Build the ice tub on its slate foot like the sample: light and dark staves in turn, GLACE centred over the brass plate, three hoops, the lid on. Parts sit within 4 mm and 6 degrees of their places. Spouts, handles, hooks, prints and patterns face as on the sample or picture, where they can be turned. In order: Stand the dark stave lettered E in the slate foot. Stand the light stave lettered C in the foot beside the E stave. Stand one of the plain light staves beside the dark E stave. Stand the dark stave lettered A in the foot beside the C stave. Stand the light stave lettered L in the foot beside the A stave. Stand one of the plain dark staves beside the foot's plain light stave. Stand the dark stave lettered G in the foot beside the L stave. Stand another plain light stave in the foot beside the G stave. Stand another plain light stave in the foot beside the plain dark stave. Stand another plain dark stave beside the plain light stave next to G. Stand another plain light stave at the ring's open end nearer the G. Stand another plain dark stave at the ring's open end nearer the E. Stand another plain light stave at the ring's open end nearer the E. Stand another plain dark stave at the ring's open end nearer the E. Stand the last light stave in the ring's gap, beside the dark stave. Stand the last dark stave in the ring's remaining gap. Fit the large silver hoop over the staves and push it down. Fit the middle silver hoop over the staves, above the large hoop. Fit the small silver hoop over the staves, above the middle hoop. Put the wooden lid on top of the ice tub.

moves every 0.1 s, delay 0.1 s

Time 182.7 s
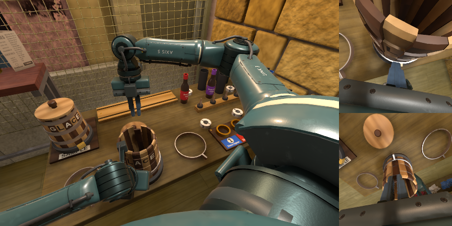C541 R472587348502599488599500512005e545537351 L473623311501590545600501496000e408570248 E457541

R503521468508500501500
R502527482 L500502500
R501525492 L500505500
R500517501 L500507500
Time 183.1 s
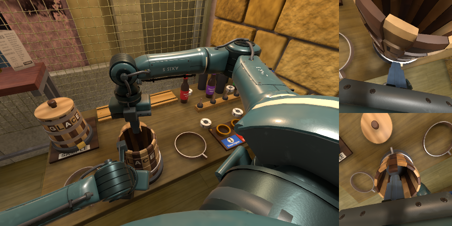C541 R474595336501600500599499512000e547538351 L473622311501590545600501496000e408570248 E457541

R499508509
R498503512
R499501510
R499500509
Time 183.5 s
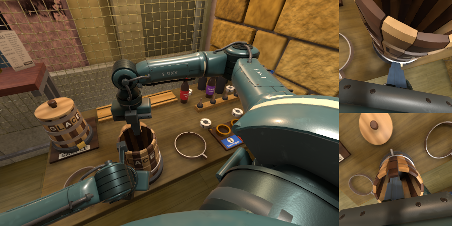C541 R473598339501600500599499512000e547540351 L473623311501589546600501496000e408570248 E457541

R499500509
R499500508
R500500506
R500499503 L499505499
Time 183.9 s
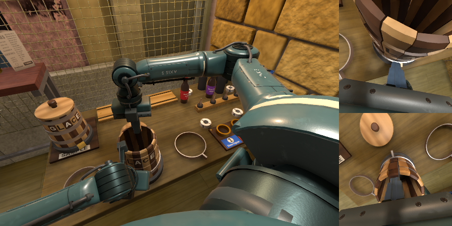C541 R473598340501600499599499512000e547540351 L473623311501589546600501496000e408570248 E457541

R501496499 L499502499
R501488497 L499500500
R501479495
R501480495 L500498500
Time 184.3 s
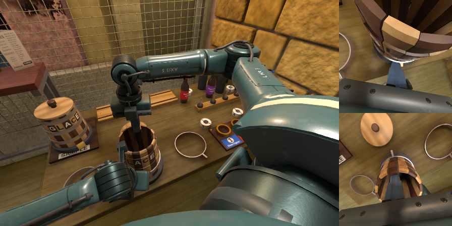C541 R473595339501600500599499512000e547539351 L473623311501590544600501496000e408570247 E457541

R500489497
R500498500
hold
hold
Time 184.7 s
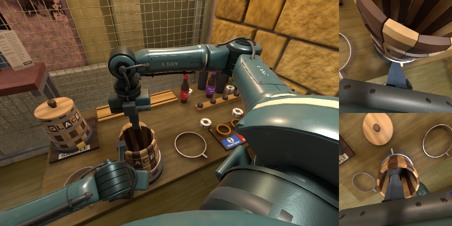C541 R473590338501600500599499512000e547537351 L473623311501590544600501496000e408570248 E457541

R510496500500498500532 L500495491
R523491500500496501500 L498489481
R540491501501492501500 L493480473498497499500
R553495501502489501500 L488472468495494499500
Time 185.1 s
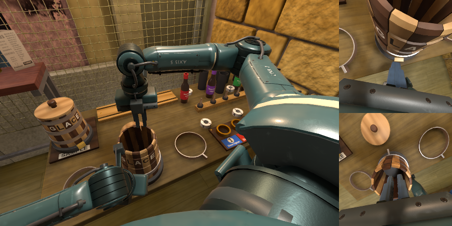C541 R480588338500600500599500516016e552537350 L473619305501590544600501496000e406569246 E457541

R561498502502486501500 L482465467492491498500e482483490
R563500501502485501500 L479463468491489498500
R562500501503484501500 L479463470491489498500
R562501501503484501500 L481466473491490498500
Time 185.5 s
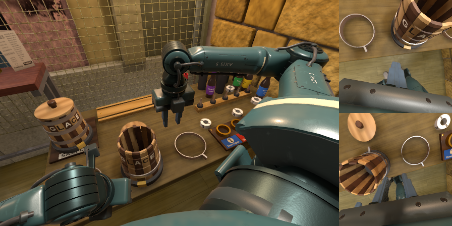C541 R506587339497600503593502536032e578537340 L465605291499594534599498510000e398564242 E457541

R562505502503484501500 L485473479493492499500
R561511502503484501500e551503437 L490483486496495500500
R551526501503485500500e539503442 L495491493
R535541501503487500500e523500459
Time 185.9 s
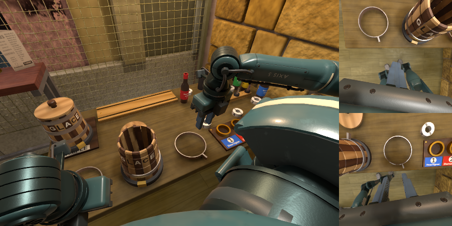C541 R531590340493600506582502557032e604538316 L459594284497596526598498520000e394558238 E457541

R519553501502491500500e509496482
R506559501501495500500e498496505
R500560501e491499520
R499557501e488501525
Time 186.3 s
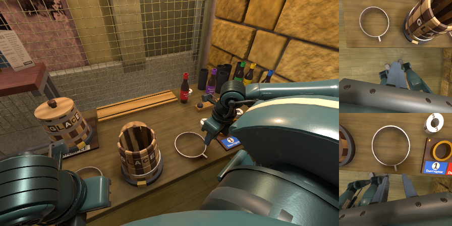C541 R538614339492599508575501566032e609537306 L459594283497596526598498520000e394558238 E457541

R499544500e489502522
R500529500e492502515
R500514500
hold
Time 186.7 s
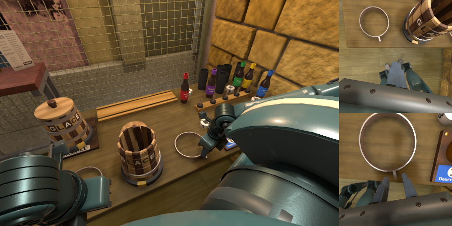C541 R538631339492599508575500566032e604538315 L459594283497596526598498520000e394558238 E457541

R500500500500500500500
hold
R500501500
R500507500
R500515499
R499518499
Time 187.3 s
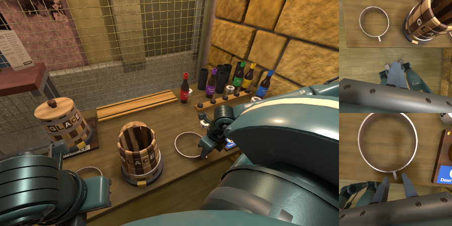C541 R538632339492599508575500566032e603538317 L459594283497596526598498520000e394558238 E457541

R499516500
R500510500
hold
hold
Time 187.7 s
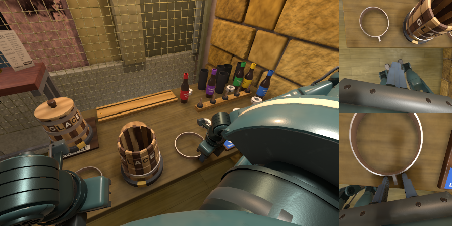C541 R538639339492599508575500566032e601539320 L459594283497596526598498520000e394558238 E457541

hold
R500499500500500500468
hold
hold
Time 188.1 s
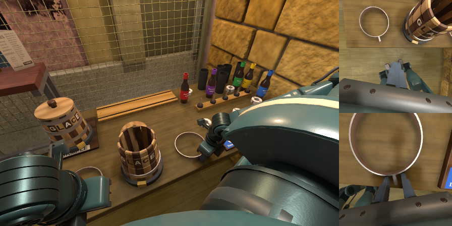C541 R538638339492599508575500566023e601539320 L459594283497596526598498520000e394558238 E457541

hold
hold
hold
R500496500
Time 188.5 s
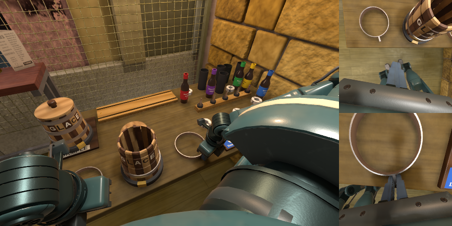C541 R538638339492599508575500566007e601539320 L459594283497596526598498520000e394558238 E457541

R500487500
R500474503500497500500
R501462506500493500500
R503456512500485500500e514498477
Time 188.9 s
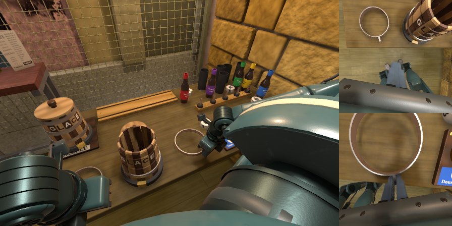C541 R538631340493599507573500569007e603538317 L459594283497596526598498520000e394558238 E457541

R505455520500475500500
R504457526500469500500
R502460529501467499500
R498463531501466499500
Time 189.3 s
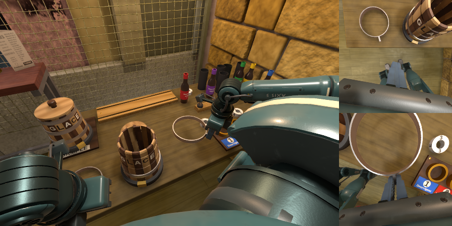C541 R540612349490599503542501591007e607537310 L459594283497596526598498520000e394558238 E457541

R495466531500466499500
R492468530500467499500
R487469529501467500500
R481471525501467500500
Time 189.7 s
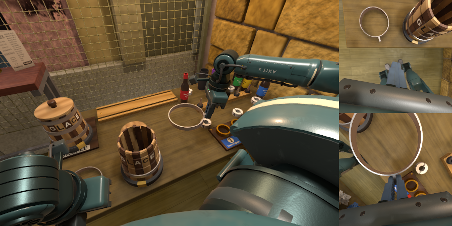C541 R537597362491600498494501600007e603537317 L459594283497596526598498520000e394558238 E457541

R476474520501467499500
R470478514501467499500
R464482509501466500500
R460487503500466500500
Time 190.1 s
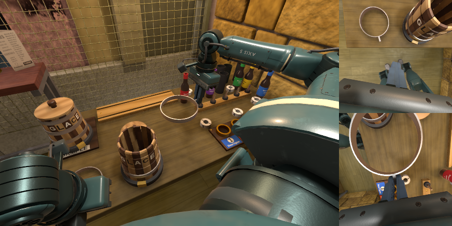C541 R526587370494600495447501585007e593538329 L459594283497596526598498520000e394558238 E457541

R457493498500467500500e468495525 Le500499500
R454496493501467500500
R453497490501467500500
R452500485500468500500
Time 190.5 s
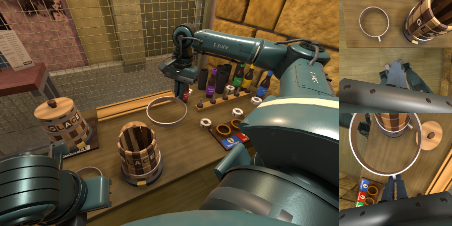C541 R507584369497600494412501548007e579536340 L459594283497596526598498520000e394558238 E457541

R450500482500469501500
R450500479501470501500 L505501503
R451499476501472500500 L512503509501501500500
R456504474500479500500 L522505518502503501500
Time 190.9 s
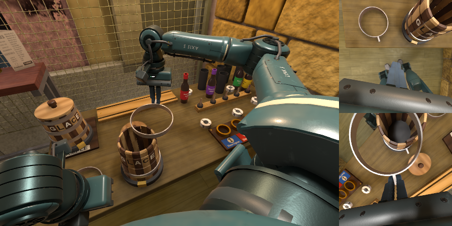C541 R486585361500600494400500504007e561536348 L461595284497596526598498520000e394558239 E457541

R462513474499489500500e466501506 L533507527504505502500
R475520480499496501500 L535509534504505503500
R489522490 L530511538503504503500
R498521497 L519510536503503501500
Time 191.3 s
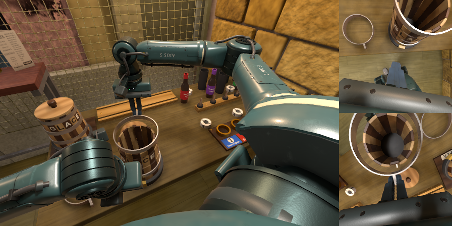C541 R472591351501600494401500488007e547537351 L473598297495595531599501513000e405559251 E457541

R500517500 L507508528502502500500
R499511500 L500505518
R500504500
hold
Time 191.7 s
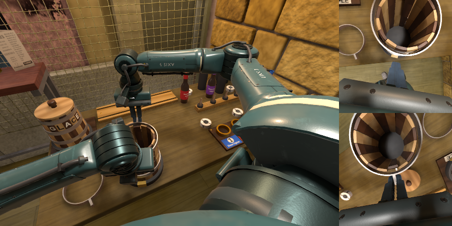C541 R472597351501600494401500488007e546540351 L477601307495594533599501511000e412559256 E457541

hold
R500499500499499499500
hold
hold
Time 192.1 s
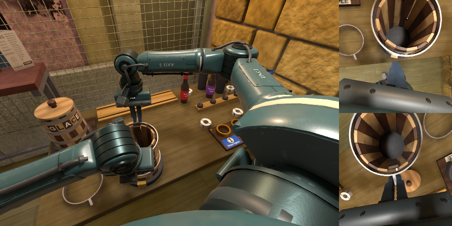C541 R472597351501600493401501488007e546540351 L477601307496594533599501511000e412559256 E457541

R500501499
R500503498
R500504499499500499500
R500504500
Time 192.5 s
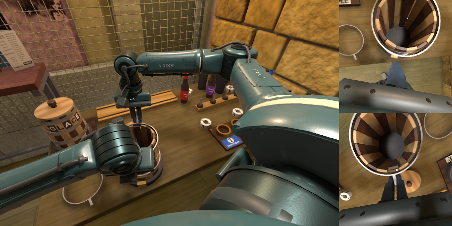C541 R472598351502600493401501488007e546540351 L477601307496594533599501511000e412559256 E457541

R500504501
R500504501
R500506501498500500500
R500508500497500500500
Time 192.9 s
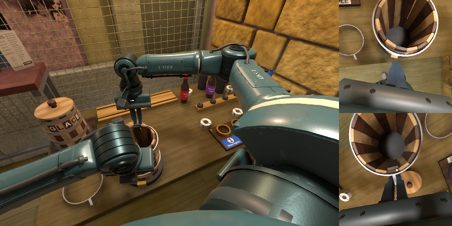C541 R472600351502600492401501488007e545541351 L477601307496594533599501511000e412559256 E457541

hold
hold
R500500500
hold
R500501500 L500500501
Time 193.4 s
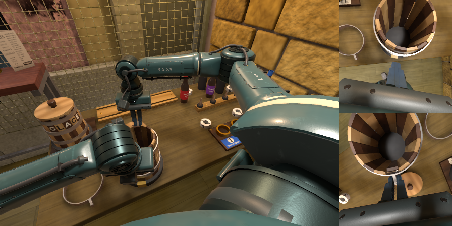C541 R472602351502599490401501488007e545542351 L477601307496594533599501511000e412559256 E457541

R501503501 L500500502
R501506501500501500500 L501501504
R501510501500501500500 L500501507
R500513500 L499501509
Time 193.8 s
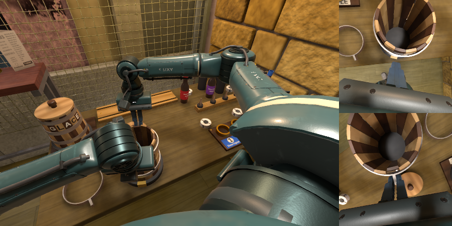C541 R472603352502599489401500488007e545542351 L477601308496594533599501511000e412559256 E457541

R500513500500500500500 L498502509
R500510500 L499505507
R500508501 L500510505
R500508500 L500512502e500502499
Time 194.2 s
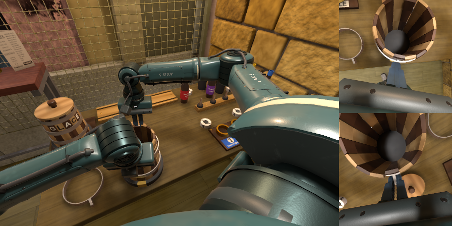C541 R472608351502599489401500488007e545544351 L476603312496594533599501511000e413559257 E457541

R500509500 L500512500
R500510500 L500511500
R500514501 L499514501
R500515502499501499500 L499514501
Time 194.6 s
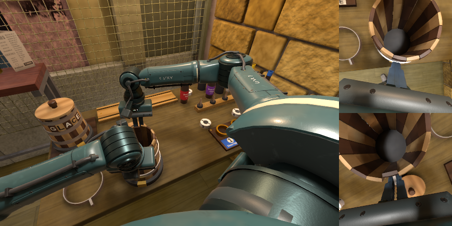C541 R472611352501599489401500488007e545546351 L476607312496594534599501511000e413561257 E457541

R501513501498501498500 L499511501
R501510501 L499508501
L499508501
L499507501
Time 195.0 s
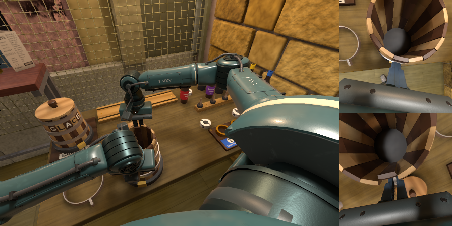C541 R472614352502599488401500488007e544547351 L476609313496594534599501511000e413562257 E457541

R501506501 L499504500
R501504501 L499502500
hold
hold
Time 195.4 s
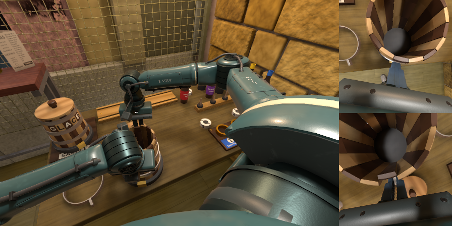C541 R472614352502599488401501488007e544547351 L476609312495594534599501511000e413562256 E457541

R501504500498501499521
hold
hold
hold
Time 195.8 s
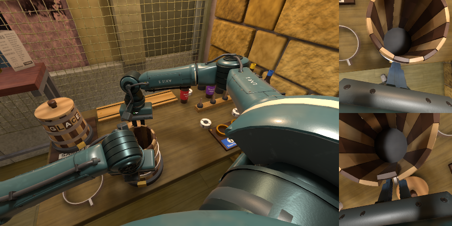C541 R472615351503599487401501489020e544547350 L476609312495594533599501511000e413562256 E457541

hold
hold
R500493502 L500499496
R500481503501500501500 L500496488
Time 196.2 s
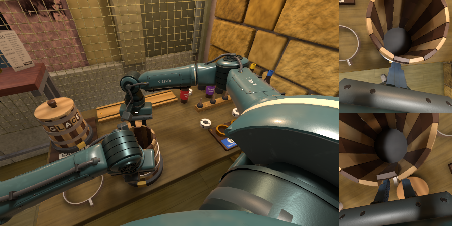C541 R472614351503599486401501489028e544547350 L476609312495594533599501511000e413562256 E457541

R499463505503500501500 L494489478499500500500
R499448506505500501500 L484483471498501500500
R499439508506500501500 L473480468497502499500
R499438509507500501500e501472500 L465480469495502499500e468488474
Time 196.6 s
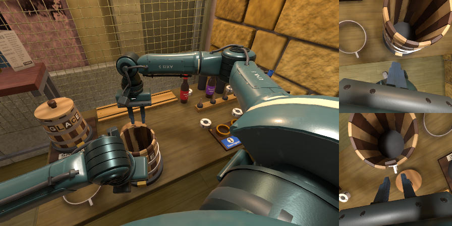C541 R472597354501600492401500489028e545542351 L472604302496595531599501510000e408561252 E457541

R499445508507500501500 L461480471494502500500e466485470
R500461504504500500500 L460480472494503500500
R500478502502500500500 L461480472494503499500
R500491502 L461481472493503499500
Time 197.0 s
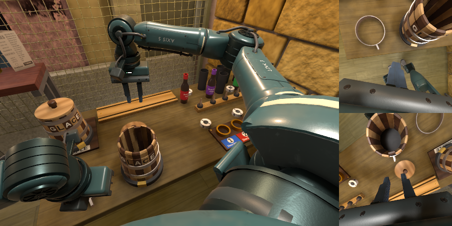C541 R471576357500600500401500489028e545532351 L455596289498597524600500506000e394556240 E457541

R500498501 L460480472493503499500
L460480472493503499500
L461480472494502499500
L464481474495502499500
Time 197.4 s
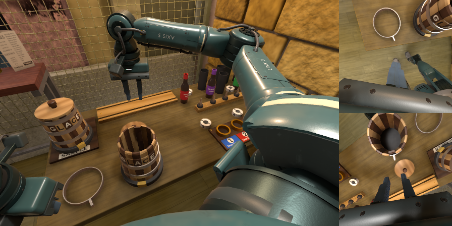C541 R471575357500600500401500489028e545531351 L439587277501599515600499502000e384551222 E457541

L470485478496502500500
L478490485497501500500
L487494491
hold
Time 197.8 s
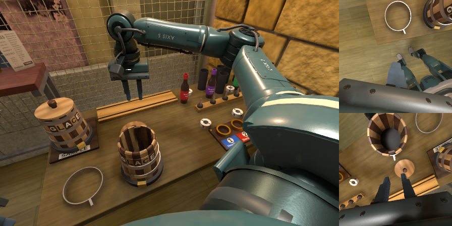C541 R471575357500600500401500489028e545531351 L427581269502599510600498500000e379547208 E457541

hold
hold
hold
hold
L500500501
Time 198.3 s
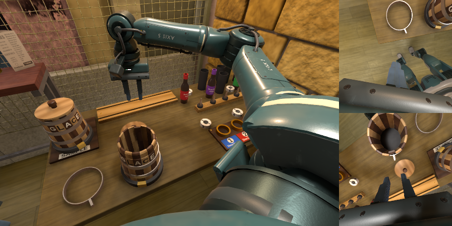C541 R471575357500600500401500489028e545531350 L426581268502599510600498500000e379547207 E457541

hold
hold
hold
B498498503
B493493514
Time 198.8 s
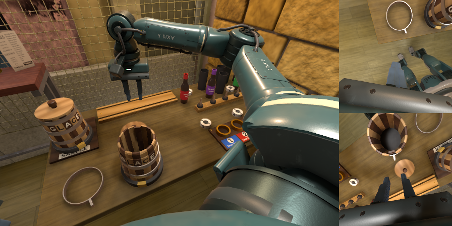C541 R471575357500600500401500489028e545531350 L426581269502599510600498500000e379547207 E457541

B485485529
B477477543
B472471554
B469467561
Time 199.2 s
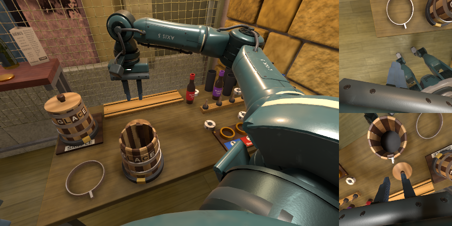C541 R471575357500600500401500489028e546531350 L427581269502599510600498500000e377547210 E457541

B468466564
B469467560
B473471554
B478477543
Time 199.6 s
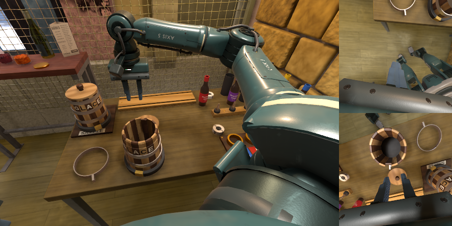C541 R471575357500600500401500489028e545531350 L426581269502599510600498500000e376547210 E457541

B485485530
B493493514
hold
hold
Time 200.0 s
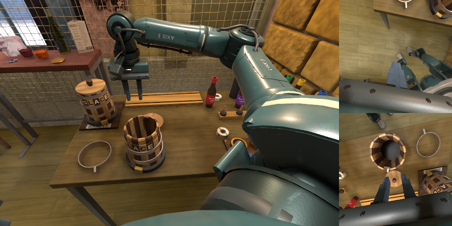C541 R471575357500600500401500489028e545531351 L426581269502599510600498500000e379547207 E457541

hold
hold
hold
hold
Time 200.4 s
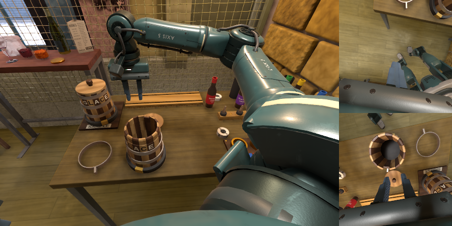C541 R471575357500600500401500489028e545531351 L426581269502599510600498500000e379547207 E457541

R490503493501499500504
R479506484501498500500
R465510473502496501500
R455512466504495501500
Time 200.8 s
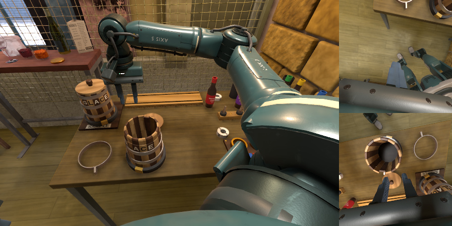C541 R465577352499600501401500487032e541532351 L426581269502599510600498500000e379547207 E457541

R451514463505494501500
R451515463504493501500
R451518463504492501500
R452523463505492501500
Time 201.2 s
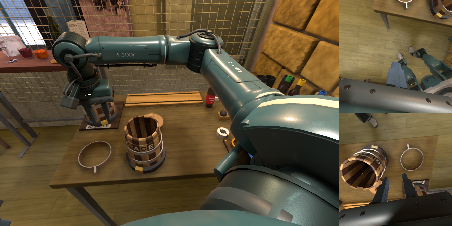C541 R445583337498600507403500477032e522533349 L426581269502600510600498500000e379547207 E457541

R460534470505493501500
R471546479504494502500
R484557489503496501500
R494561497502498501500
